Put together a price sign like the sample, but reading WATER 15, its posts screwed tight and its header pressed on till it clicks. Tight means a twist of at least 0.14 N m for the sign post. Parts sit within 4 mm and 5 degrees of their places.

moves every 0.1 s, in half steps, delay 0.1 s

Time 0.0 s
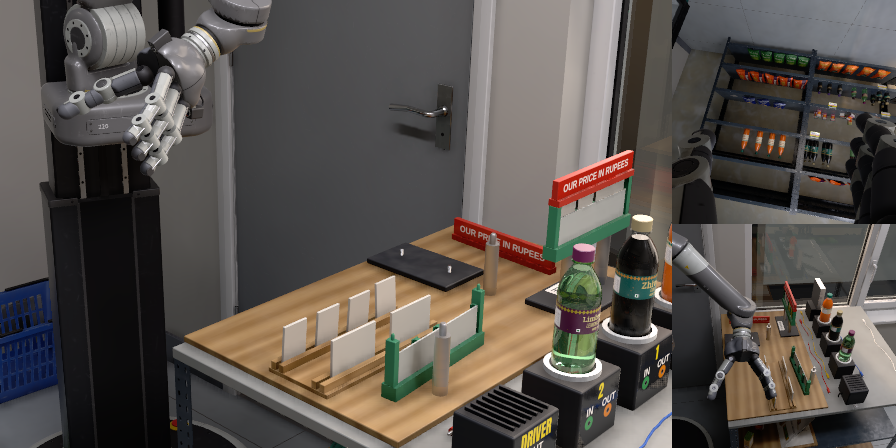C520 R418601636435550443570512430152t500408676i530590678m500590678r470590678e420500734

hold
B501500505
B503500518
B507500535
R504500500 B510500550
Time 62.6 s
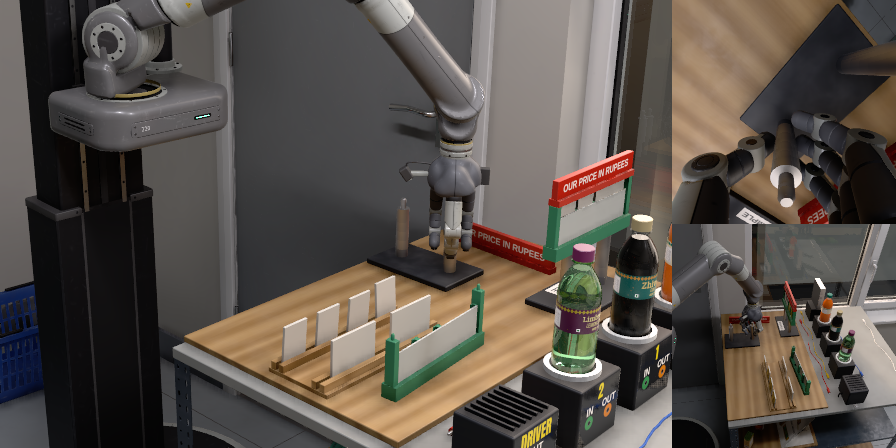C520 R556686739500600500518500598020t500479676i530517677m500522678r470514676e488546731

R500500502500602498500
R502498502500602500500
R502500502500602500500
R502500502498602500500
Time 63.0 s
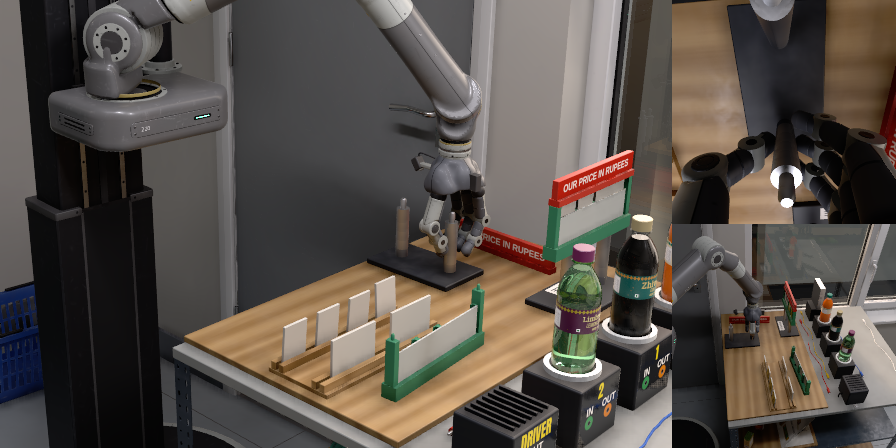C520 R556686740500600500583500555020t500479676i530517677m500522678r470514676e489544739

R502498502498602500500
R502500500500602500500
R502500500500602500500
R502500500500602500500
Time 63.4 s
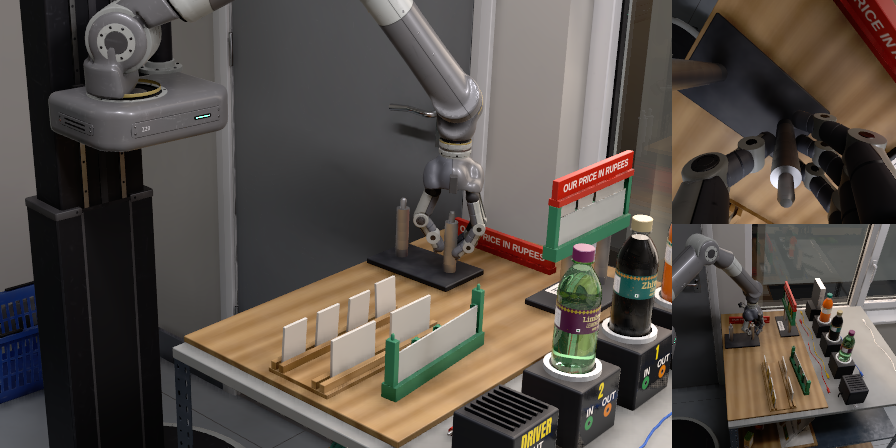C520 R556686740500600500598500479020t500479676i530517677m500522678r470514676e489544748

R502500498500602498500
R502500498498602498500
R502500498498602500500
R502500498500602500500
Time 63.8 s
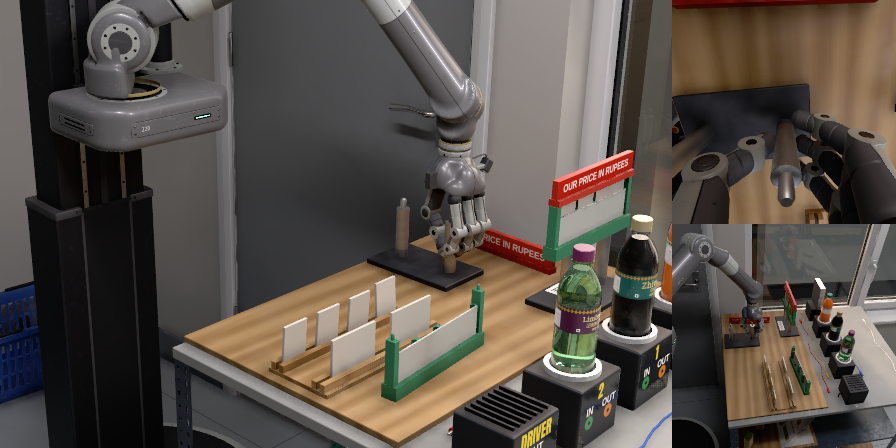C520 R556686740500600500553500416020t500479676i530517677m500522678r470514676e490545757

R502500496500602500500
R500500496500602500500
R500500496500602500500i500499500m500491497e500520550
R500500496500602500500t500508497
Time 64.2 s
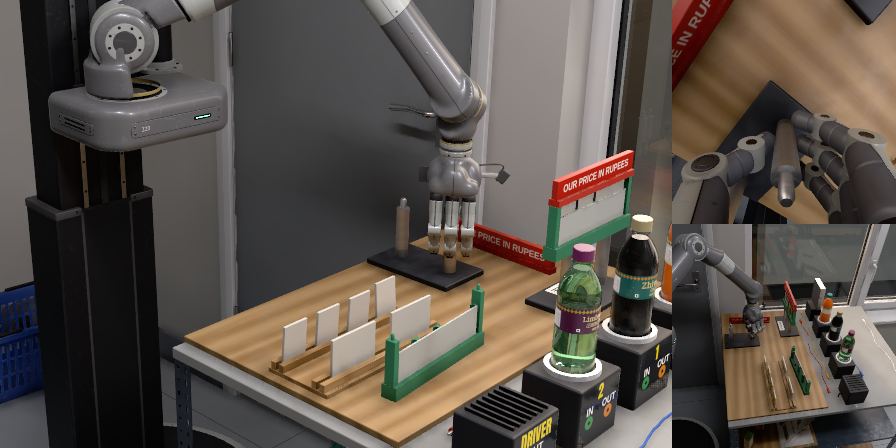C520 R557686740500600500477500403020t500479676i530517677m500522678r470514676e490548767

R498500496498604500500
R498500496498604500500
R498500496500602500500
R498500496500602500500
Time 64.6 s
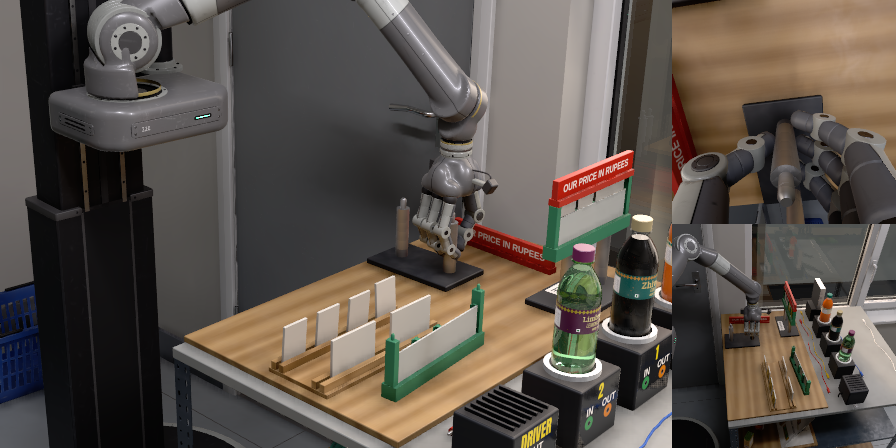C520 R557686740500600500414500449020t500479676i530516677m500522678r470514676e490554778

R498500498500602500500
R496500498500602500500
R496500498500602500500
R498500500500596500500t500506498m500494498
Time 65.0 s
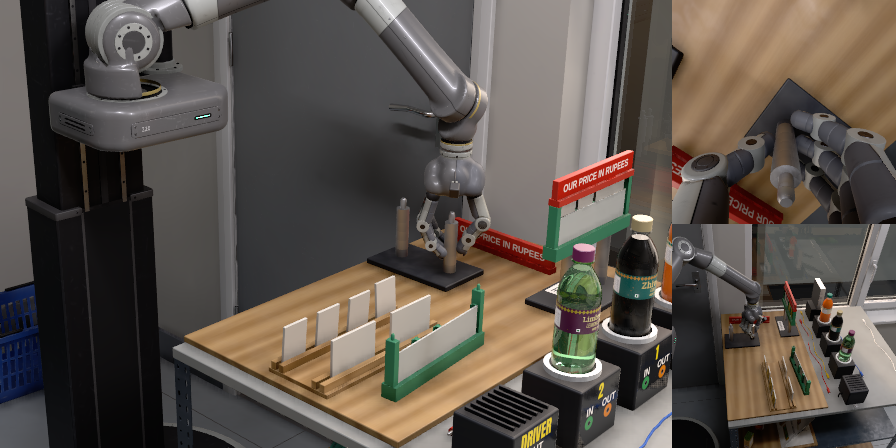C520 R557686740500600500403500526020t500479676i530516677m500522678r470514676e490560786

R498500500500570500500t500502499m500498499
R498500500500540500500t500499500i500501500m500501500r500501500
R498500500500516500500t500498500i500503500m500502500r500503500
Rt500497500i500504500m500503500r500504500
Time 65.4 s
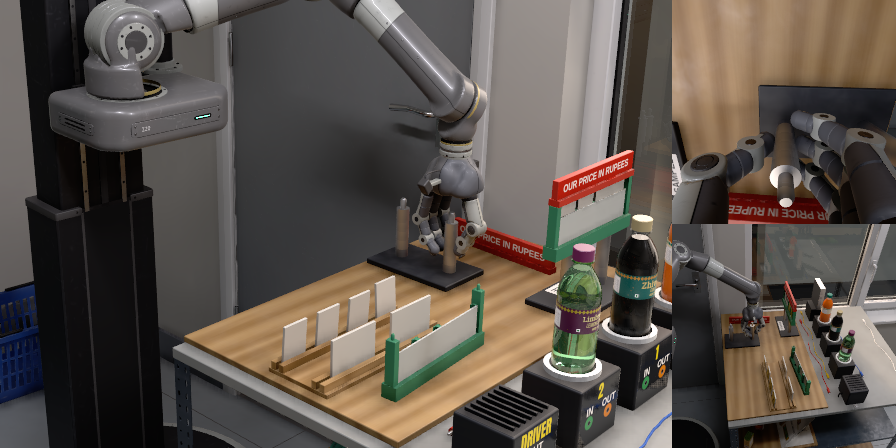C520 R557686740500600500431500573022t500478676i530516677m500523678r470514676e489565791

Rt500496500i500505500m500504500r500505500
Rt500494500i500507501r500508501
Rt500496500i500506501m500501500r500508501
R500500500500494500500i500505501r500506501
